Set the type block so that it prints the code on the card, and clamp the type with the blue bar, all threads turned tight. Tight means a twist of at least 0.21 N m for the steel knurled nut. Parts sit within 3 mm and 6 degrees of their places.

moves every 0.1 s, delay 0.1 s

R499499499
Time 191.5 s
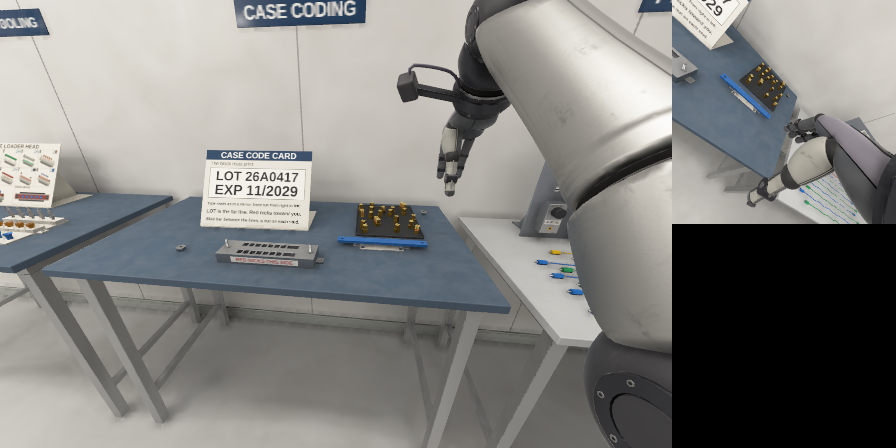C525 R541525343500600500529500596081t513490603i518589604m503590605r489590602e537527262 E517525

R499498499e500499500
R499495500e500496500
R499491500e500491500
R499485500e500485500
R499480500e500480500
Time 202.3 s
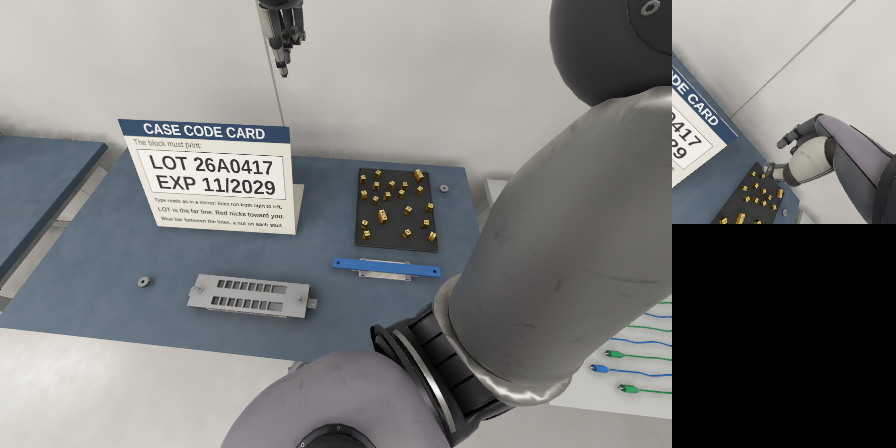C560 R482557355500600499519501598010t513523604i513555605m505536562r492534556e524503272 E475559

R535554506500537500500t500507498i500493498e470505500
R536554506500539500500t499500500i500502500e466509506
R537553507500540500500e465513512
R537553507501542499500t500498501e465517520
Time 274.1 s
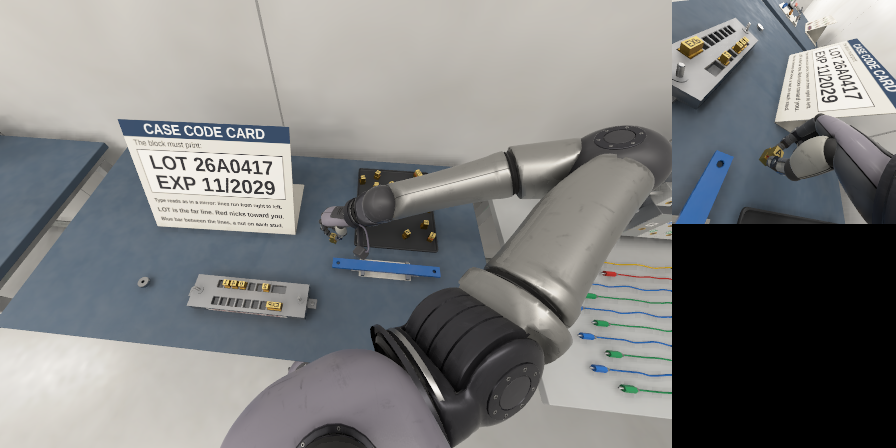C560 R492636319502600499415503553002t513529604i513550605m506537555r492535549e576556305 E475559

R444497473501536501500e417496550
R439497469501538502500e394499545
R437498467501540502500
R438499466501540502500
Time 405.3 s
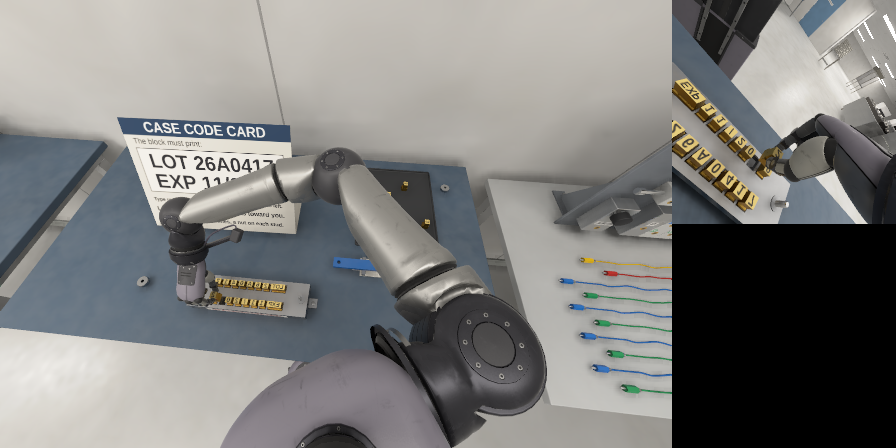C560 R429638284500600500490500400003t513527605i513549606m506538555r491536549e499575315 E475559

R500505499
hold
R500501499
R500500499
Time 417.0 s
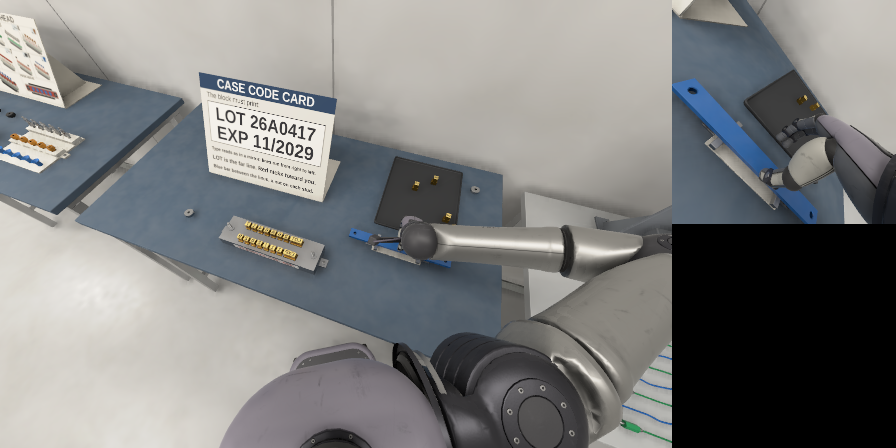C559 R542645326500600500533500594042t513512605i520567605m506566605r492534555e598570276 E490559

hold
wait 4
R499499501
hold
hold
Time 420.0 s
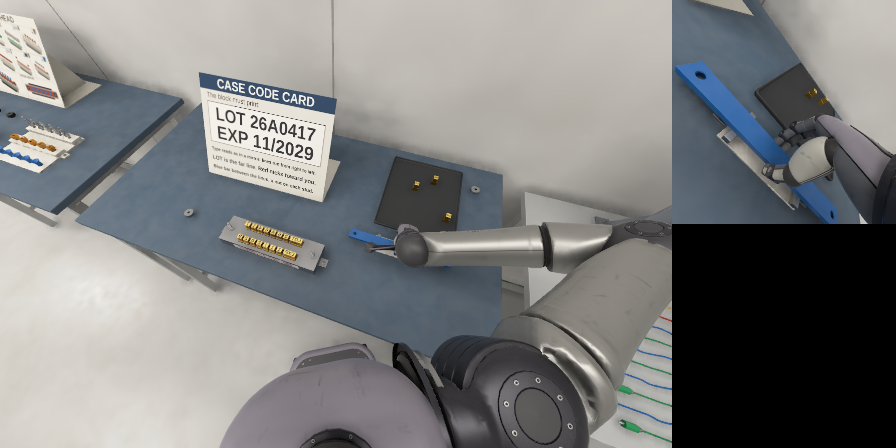C559 R541653325499600500534500594024t513519605i520556605m506556605r492534555e595571281 E490559

Rt501513497i499495499r500500497
R499495500i499494499m500494498
R499487500m500493498r500500498
R499475500r500500498
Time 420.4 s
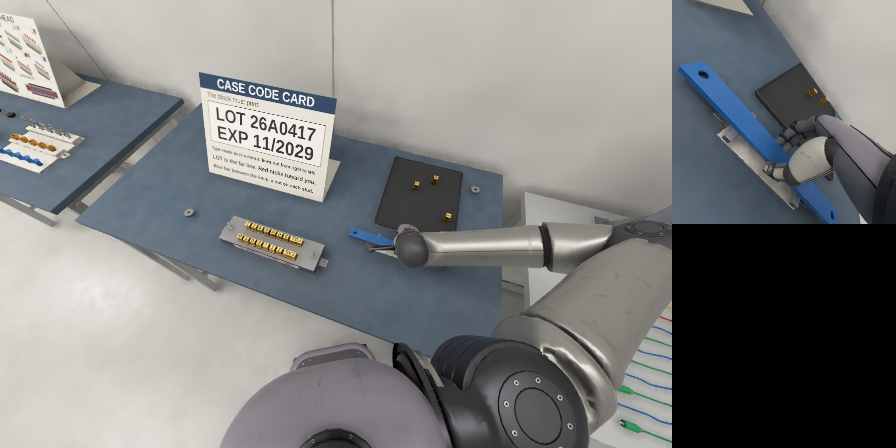C559 R541653325499600500534500594023t513521604i520557605m505556605r492534552e596571280 E490559

R499463499r500500498
R488460499
R468468500r500500498e485488524
R450479501e466486549
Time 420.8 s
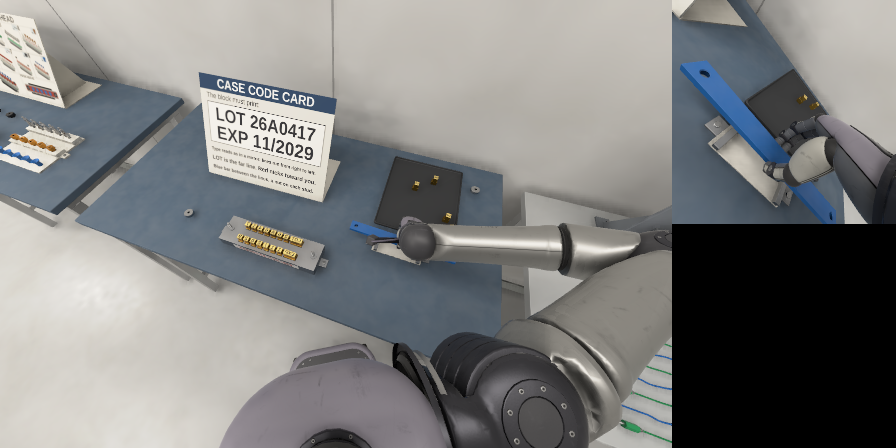C559 R539641325499600500534500594023t513521604i520556606m505556605r492534550e596568280 E490559

R440488503e453486559
R437492502t500512497r500501498e445488557
R437494501e440492551
R437495500e440498543
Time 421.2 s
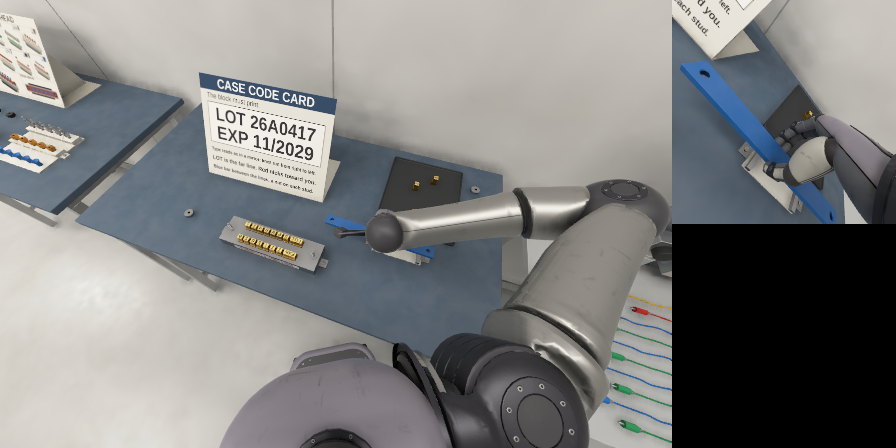C559 R519637326500600500534500594023t513521604i520556606m505556605r492534548e578564300 E490559

R437496500
R437496501r500501499
R437497501
R438497501e440506517
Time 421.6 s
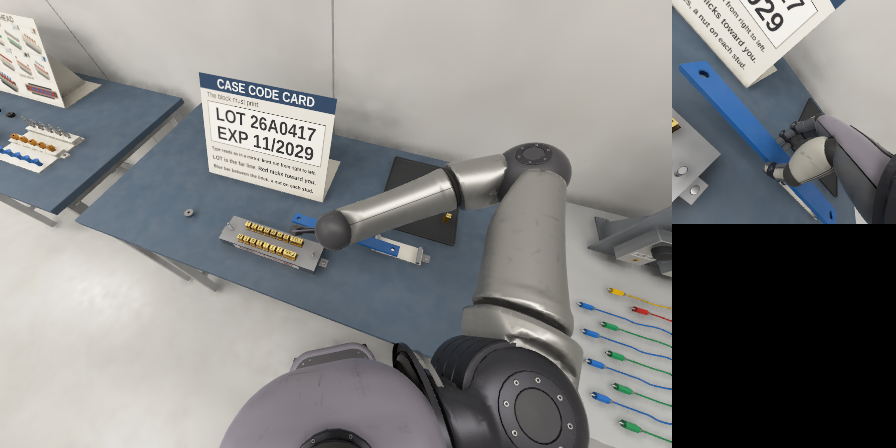C559 R494636326500600500534500594023t513521604i520556605m505556605r492536547e556564311 E490559

R438498500e442508512
R438498500e441509507
R438499500e442509503
R441500501e445508498
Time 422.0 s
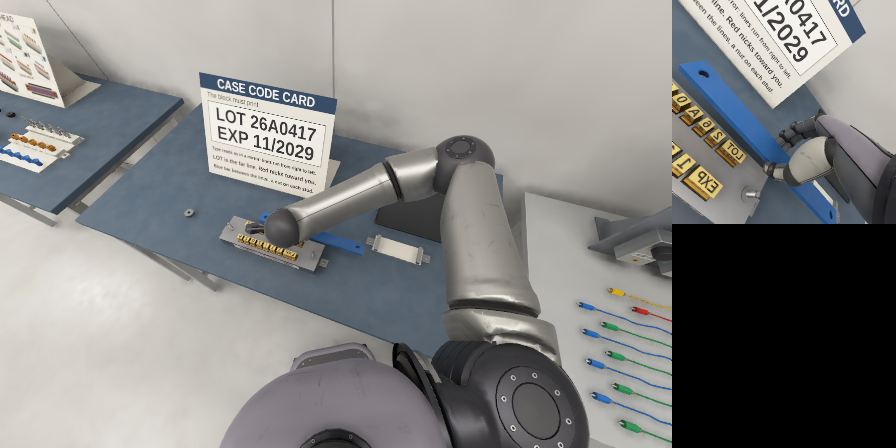C559 R475636327500600500534500594023t513521604i520556605m505556605r492536546e535567314 E490559

R446501501e450509496
R454503500
R464502500
R476505499
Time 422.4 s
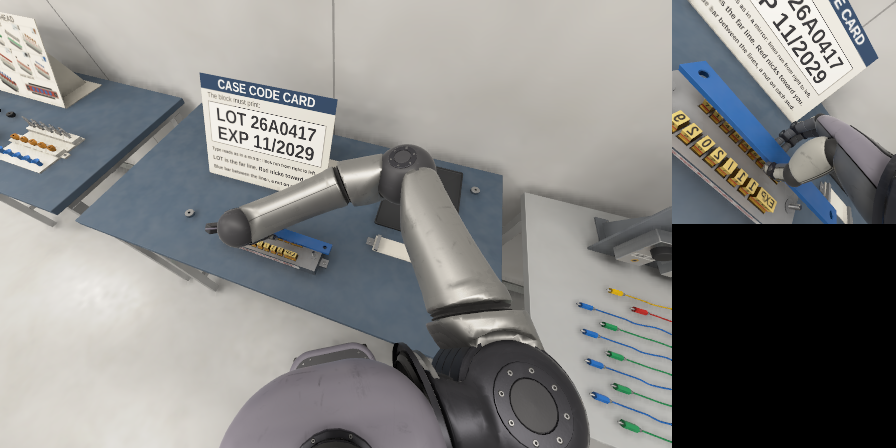C559 R457637327500600500534500594023t513521604i520556605m505556605r492536546e519571312 E490559

R488504500
R496504500
R500503499
R500502499
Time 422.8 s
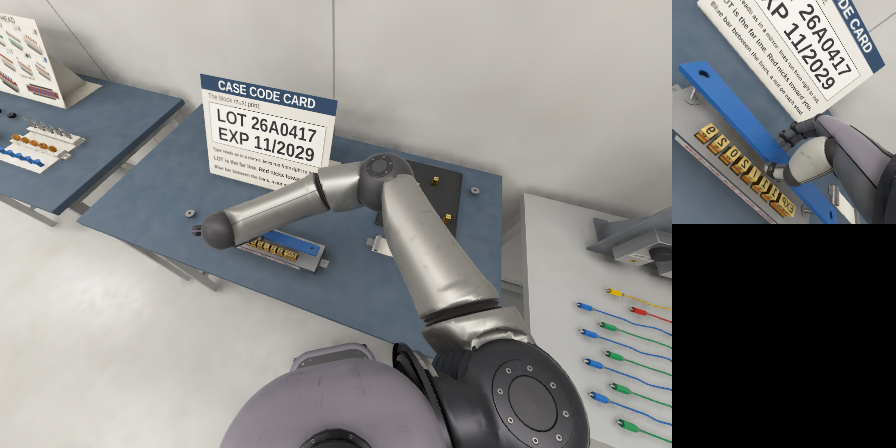C559 R452640328500600500534500594023t513521604i520556605m505556605r492536546e516572312 E490559

hold
hold
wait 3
R501499499
hold
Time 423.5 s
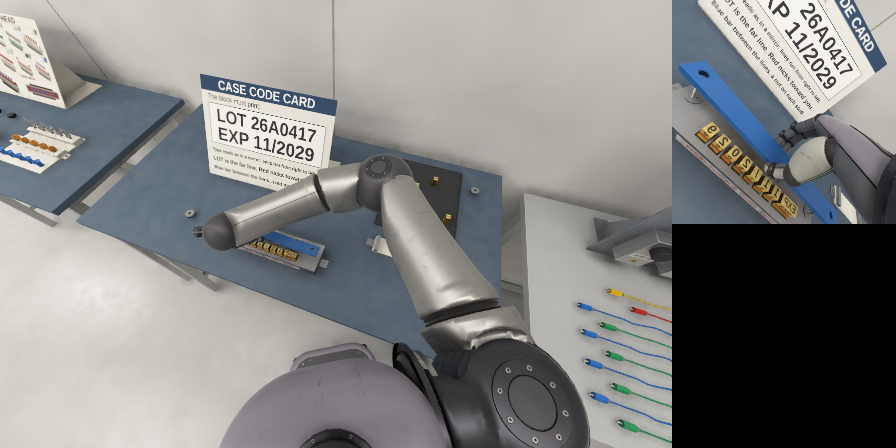C559 R452640328500600500534500594023t513521604i520556605m505556605r492536546e516572312 E490559

R501498498
hold
hold
R500499499
hold
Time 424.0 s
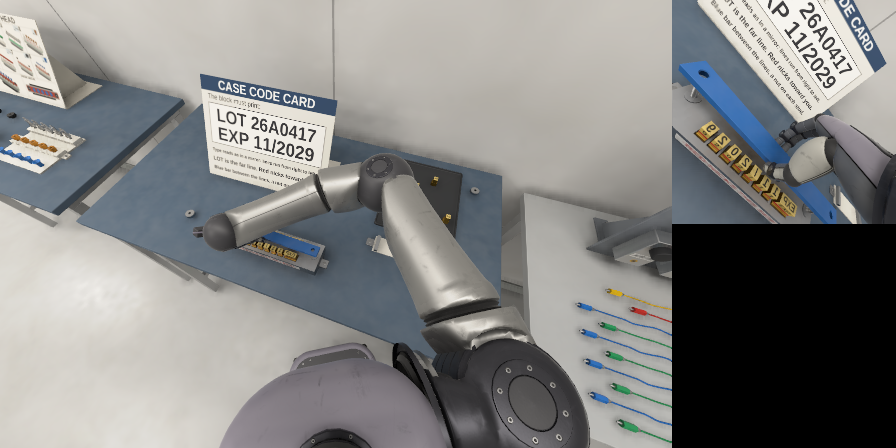C559 R452640327499600500534500594023t513521604i520556605m505556605r492536546e516572312 E490559

R500500500501500499500
R499501499
R499503499502499498500
R499504499502499498500
R500504500
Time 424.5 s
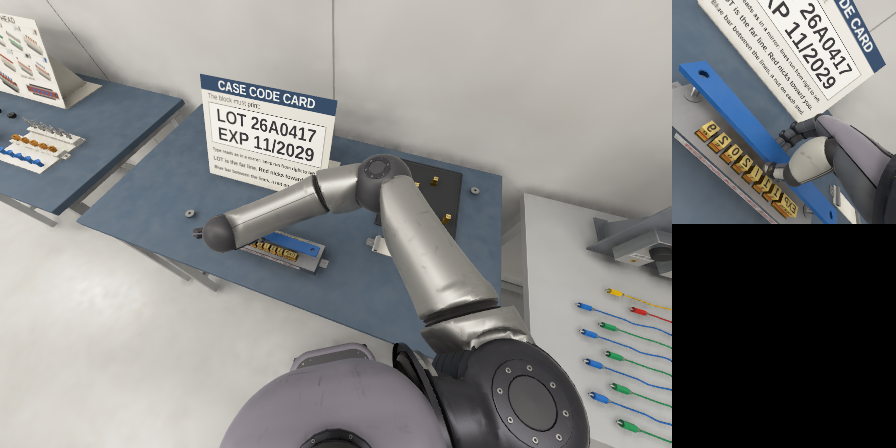C559 R452641327501600501533498594023t513521604i520556605m505556605r492536546e515573311 E490559

R500503500501500499500
R500503499
R500502499
R499503499
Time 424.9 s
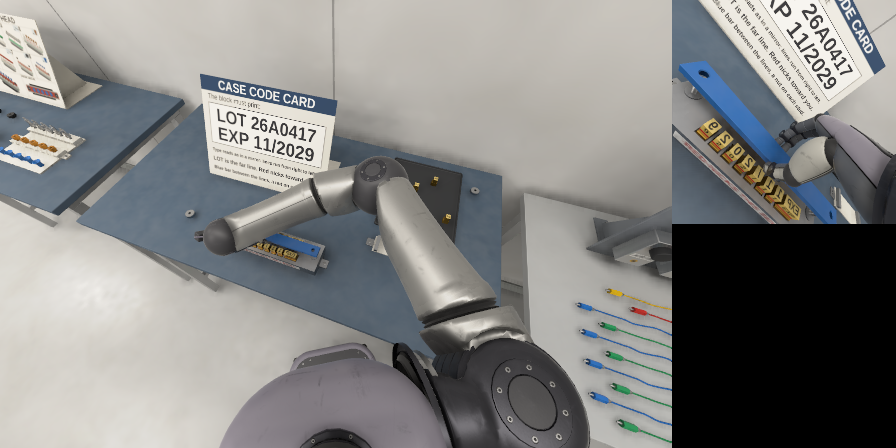C559 R452643328502600502533497594023t513521604i520556605m505556605r492536546e514573311 E490559

R499503499
R500504499
R500503499
hold
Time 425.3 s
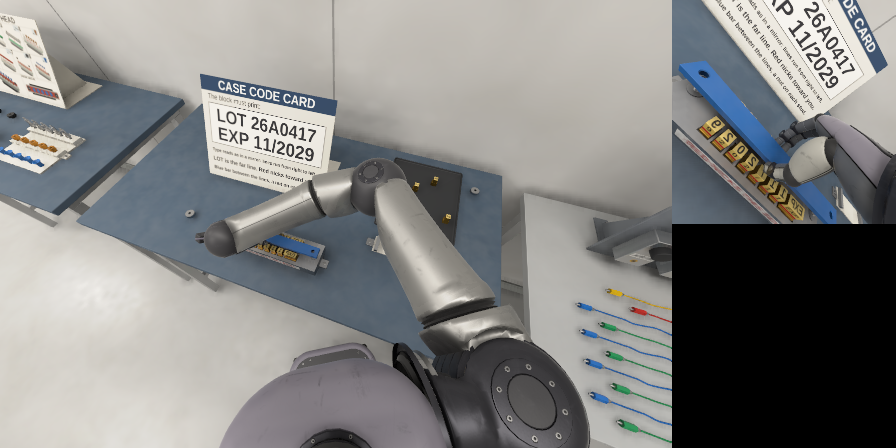C559 R452644328502600502533497594023t513521604i520556605m505556605r492536546e514574311 E490559

R500501499
hold
hold
hold
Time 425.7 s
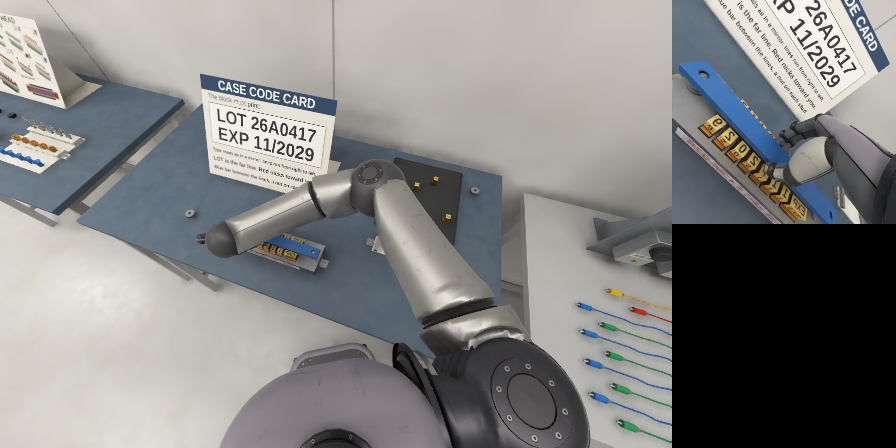C559 R452645328502600502533497594023t513521604i520556605m505556605r492536546e514574311 E490559

Rt500509498i500495498m500495498
Rt500503500i500498500m500498500
Rt500499500i500501500m500501500
Rt500498500i500503500m500502500
Rt500497500i500504500m500503500
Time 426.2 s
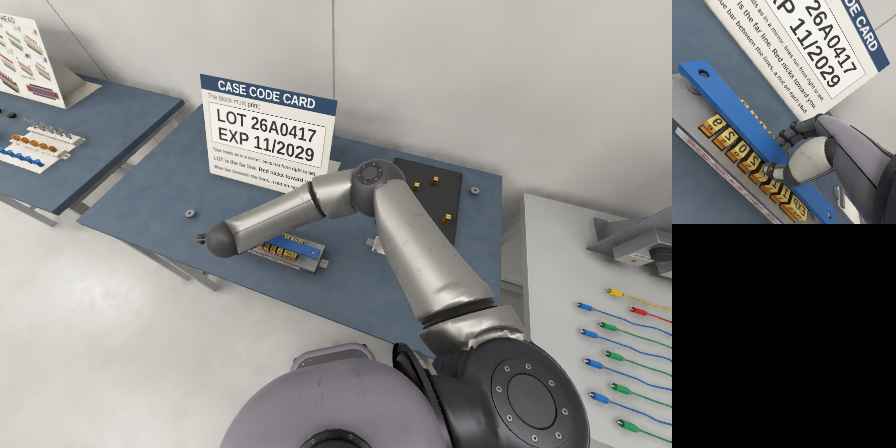C559 R452645328502600502533497594026t513519605i520557606m505557606r492536546e514574311 E490559

Rt500494500i500507500m500508500r500499502
Rt500493500i500508500m500509500r500499504
Rt500495500r500498506
Rr500498505
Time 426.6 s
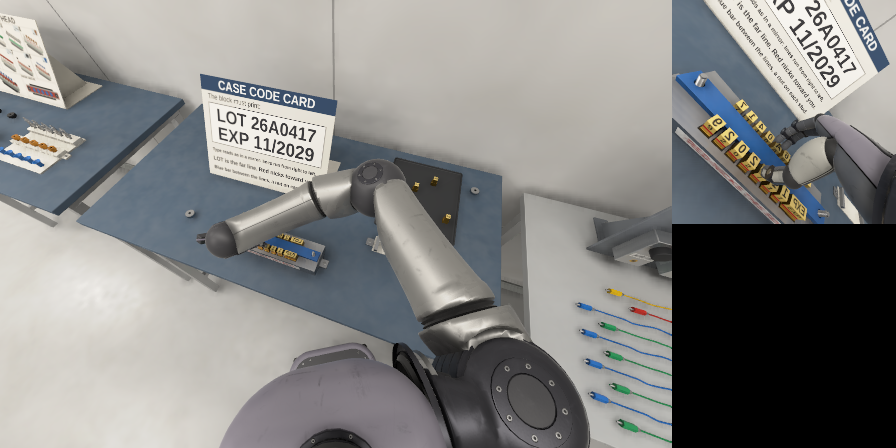C559 R452645328502600502533497594039t512514605i520565606m505565606r492535549e514574311 E490559

Rr500499505
Rr500500503
R500499499
R500498499
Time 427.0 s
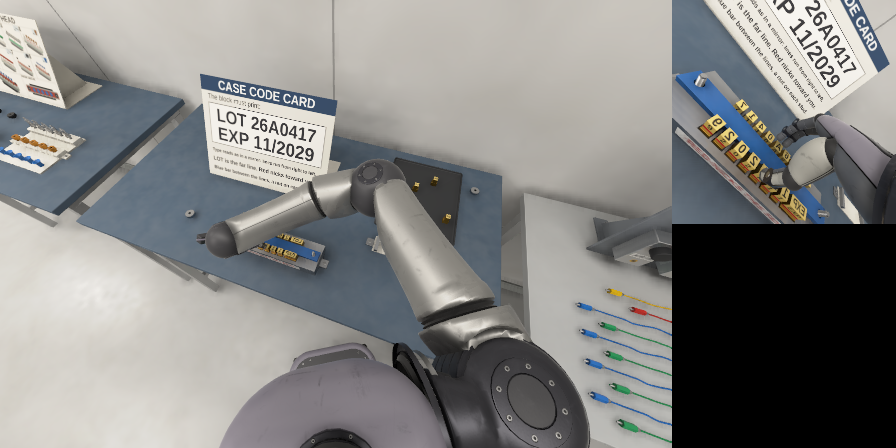C559 R452645328502600502533497594042t512512605i520567605m505567606r492534555e514574311 E490559

R500496499
R500494499
R500490499
R500486499
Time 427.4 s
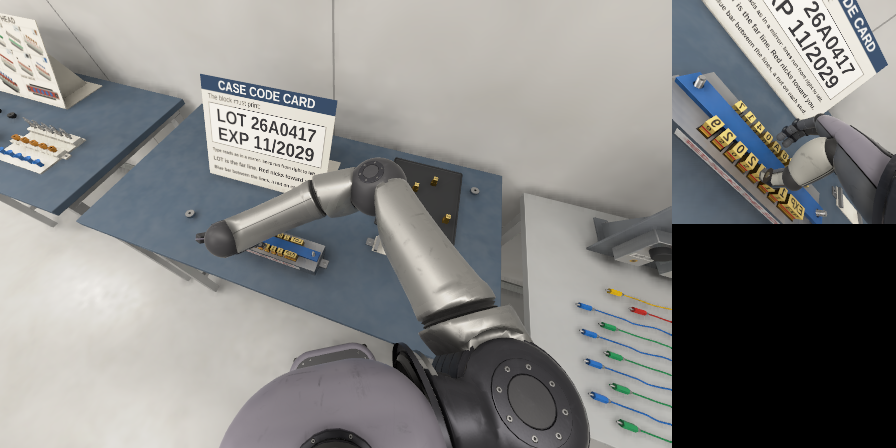C559 R452642327502600502533497594042t512512605i520567605m505567606r492534555e514573311 E490559

R500485500
R499487500
R499490500
R500493499e501499501
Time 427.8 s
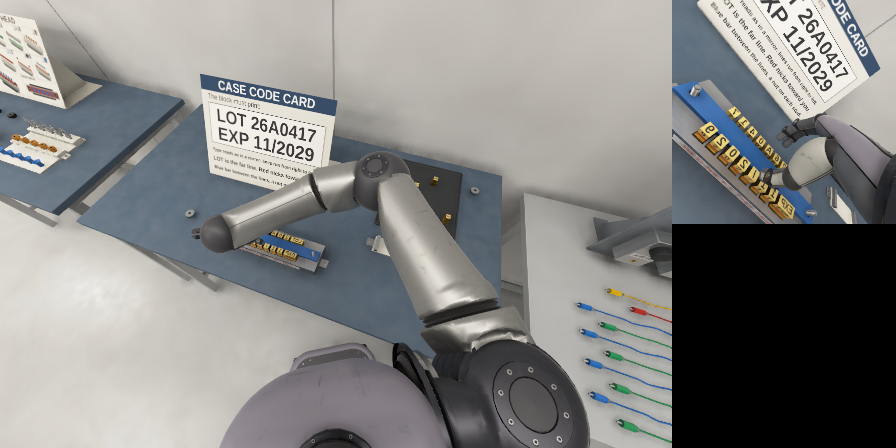C559 R452638328502600502533497594042t512512605i520567605m505567606r492534555e514570311 E490559

Re501501501
hold
hold
R509498502t500501500i500499500m500499500
R520496505500499500500
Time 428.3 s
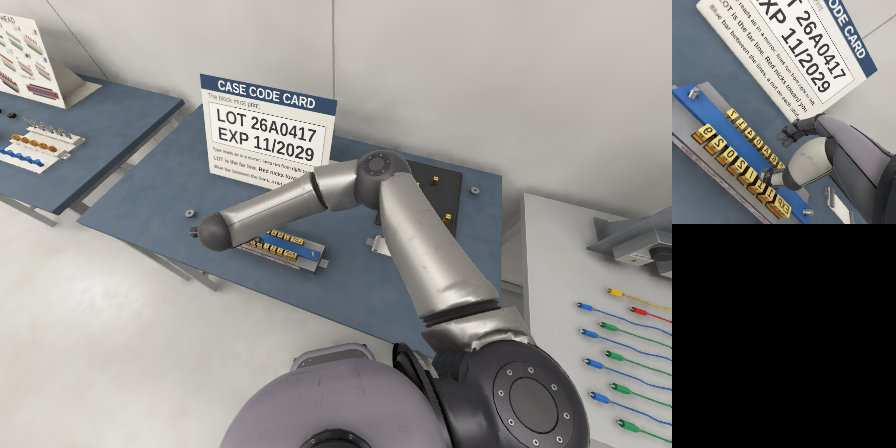C559 R453637328502600502533497594042t512512605i520567605m505567606r492534555e516570312 E490559

R534495510e535493508
R543496513500498500500e545493508
R552497516500498500500e552492506
R558498518500497500500e557489502
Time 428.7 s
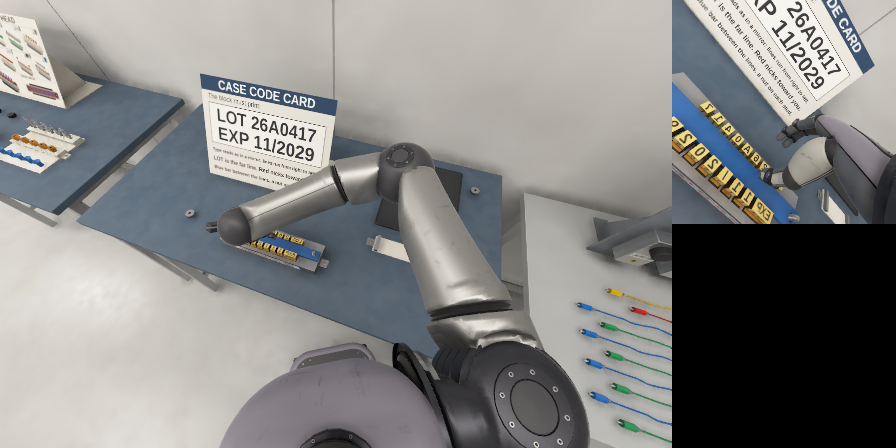C559 R467636332502600503531497595041t512513605i520566605m505566606r492534555e530568314 E490559

R561499518500497500500e562491498
R562499519500497500500
R561499519500497500500
R561500518499497500500
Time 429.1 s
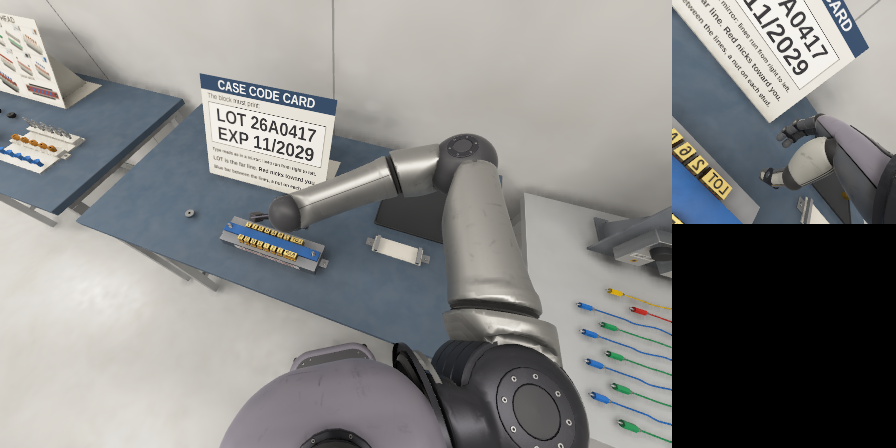C559 R486636338501600503528497596041t512513605i520566605m505566606r492534555e552564312 E490559

R561500518499497500500e560497478
R561500518
R561500519500498500500
R561500519500497500500
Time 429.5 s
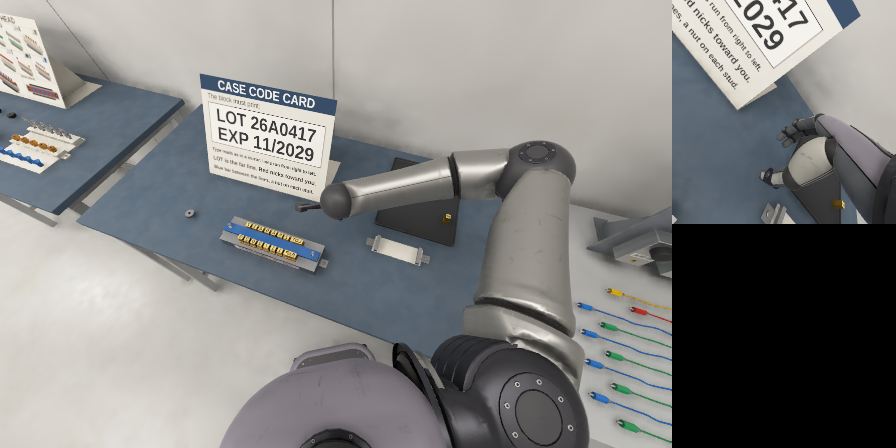C559 R508636345501600502525498597041t512513605i520566605m505566606r492534555e572563304 E490559

R561501518500497500500
R561501518500497500500
R561501518500497500500
R561501519
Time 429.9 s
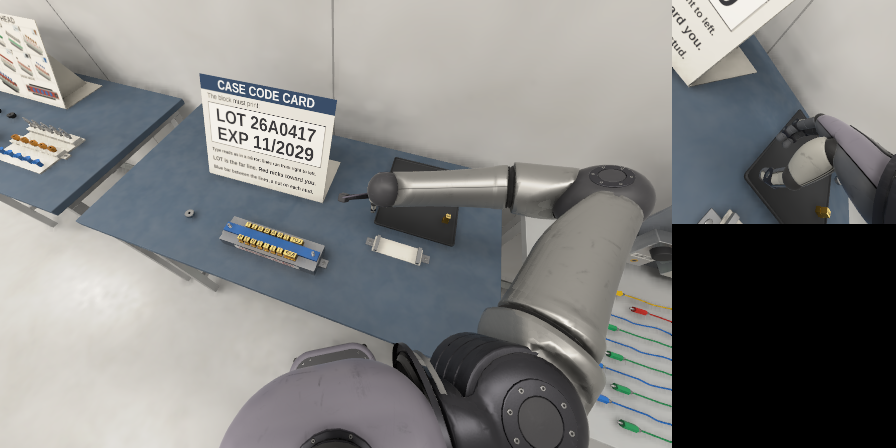C559 R530636352501600502521498598041t512513605i520566605m505566606r492534555e587563292 E490559

R561501519500498500500
R561502519500497499500
R561502519500497500500
R561502519500497500500
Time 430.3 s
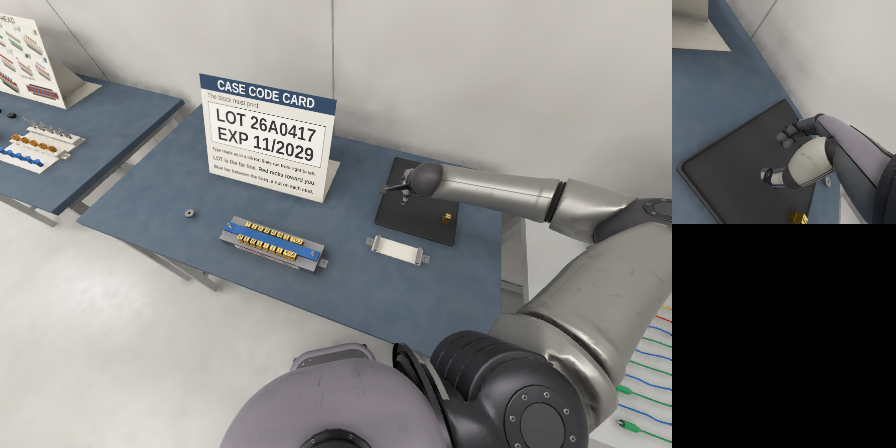C559 R552637359501600501517499598041t512513605i520566605m505566606r492534555e595565282 E490559

R561502519500497500500
R561502519
R561503519501497500500
R561503519e501505501
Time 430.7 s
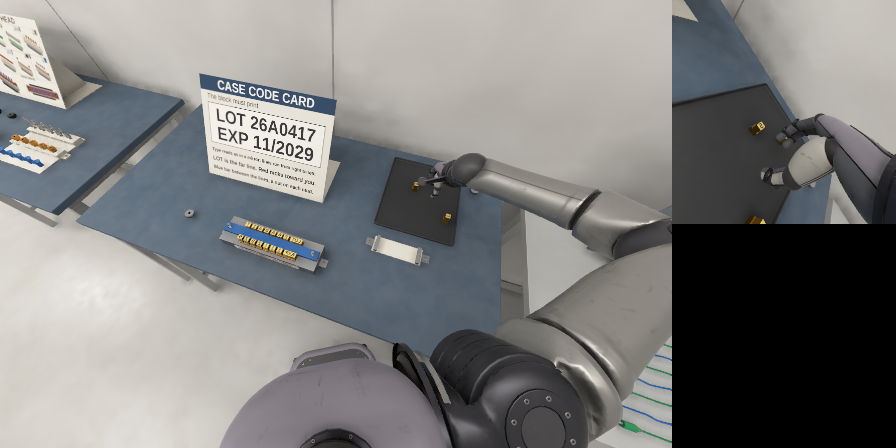C559 R576639367500600501514499599041t512513605i520566605m505566606r492534555e597567278 E490559

R561503519500497499500e497505506
R560504519500497499500
R559505519500497499500
R556507518501497500500
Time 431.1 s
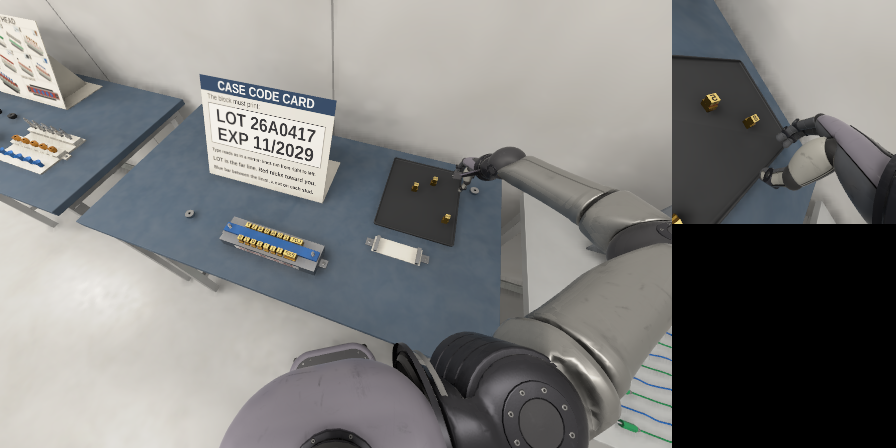C559 R598641374500600500510500599041t512513605i520566605m505566606r492534555e595569281 E490559

R548510515
R538514512501498499500
R522518507
R510520503
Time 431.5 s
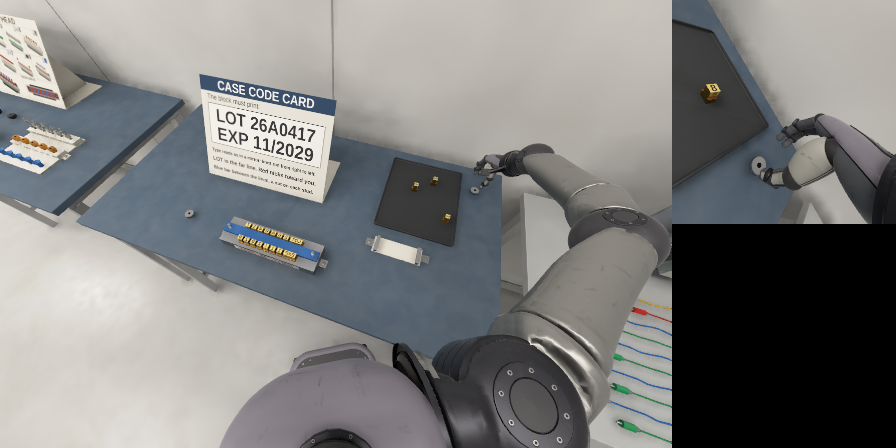C559 R612645379500600501508499600041t512513605i520566605m505566606r492534555e588576290 E490559

R502517500
R500511499
hold
R499501499500500500500
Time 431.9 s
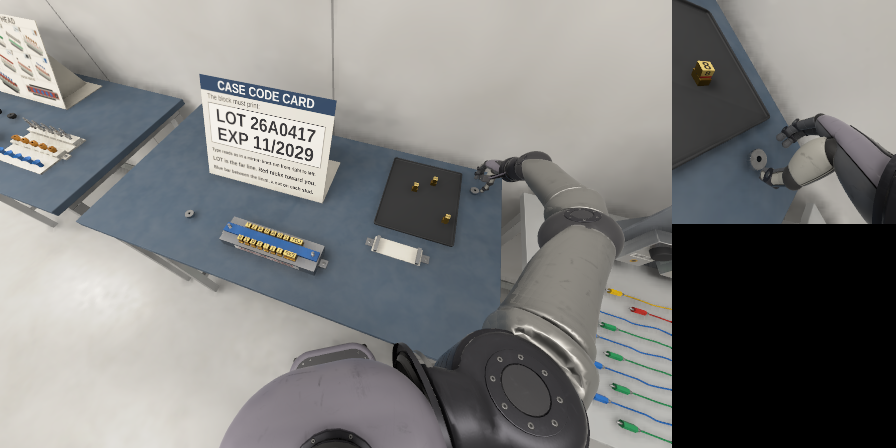C559 R614651379500600501508499600041t512513605i520566605m505566606r492534555e586580292 E490559

hold
hold
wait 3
R498498499
hold
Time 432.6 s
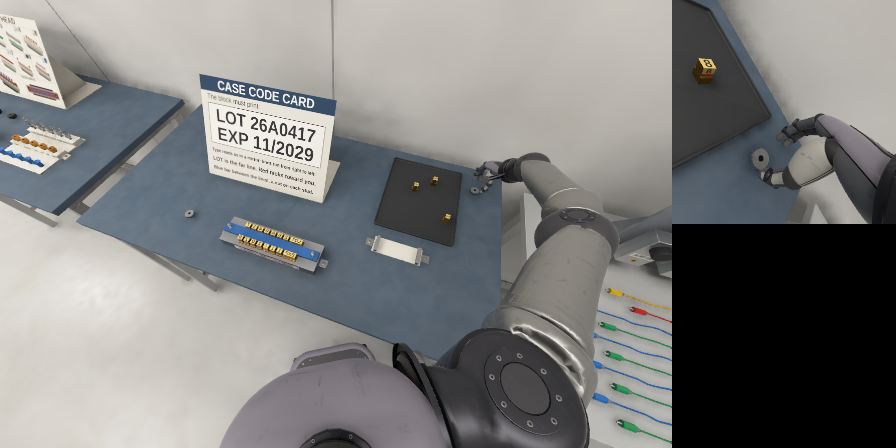C559 R614651379500600501508499600041t512513605i520566605m505566606r492534555e586580292 E490559

R498498499
hold
hold
hold
R496505495
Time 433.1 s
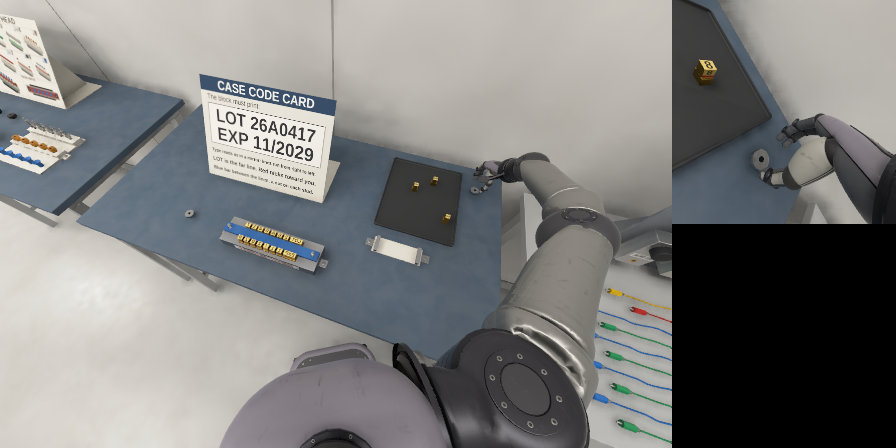C559 R613651379500600501508499600041t512513605i520566605m505566606r492534555e586580292 E490559

R493510492
R493513493
R495511496
R497509498
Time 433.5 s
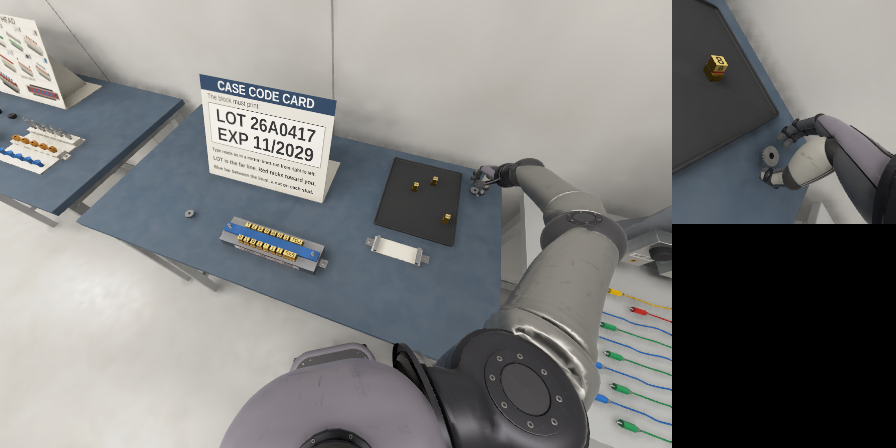C559 R612656377500600501508499600041t512513605i520566605m505566606r492534555e587581291 E490559

R498506499t500504500i500496500m500495500
R499503500t500512500i500488500m500488500
R499501499t500509500i500491500m500491500
R499501499t500506499i500497499m500497499
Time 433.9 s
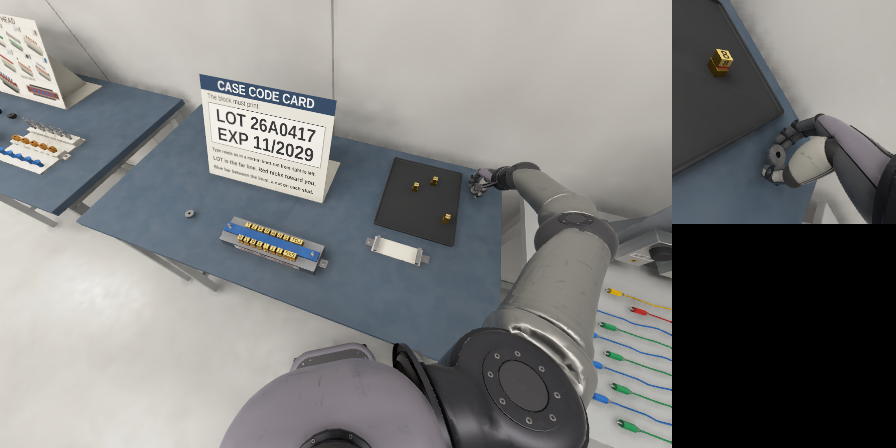C559 R611657377500600501508499600024t512521605i520557606m505558606r492534555e586582291 E490559

Rt501509498i499496499m500496498r500501498
Rt501512496i499495498m500494497r500500497
R499498499t501511497
R499499499i500495499m500493498r500500498
